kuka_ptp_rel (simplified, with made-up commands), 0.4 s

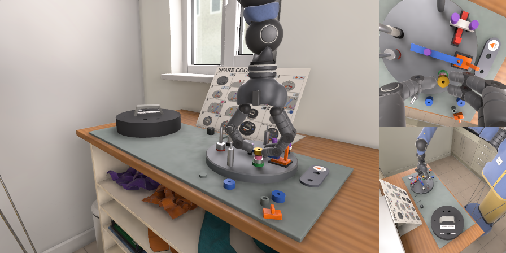R joints 115 41 -130 107 -64 9 -152, 746 -304 63, 2 -3 -100, 55 -83 3, 23, tips 0 -24 159, 15 21 160, -15 21 160. Torso joints 715. Base. Camera 362 -701 278, 43 86 -27, 89 -45 -1

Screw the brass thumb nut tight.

PTP_REL {A1 0.31, A2 0.01, A3 0.15, A4 0.08, A5 -0.28, A6 0.27, A7 0.05}
GRIP(24.0)
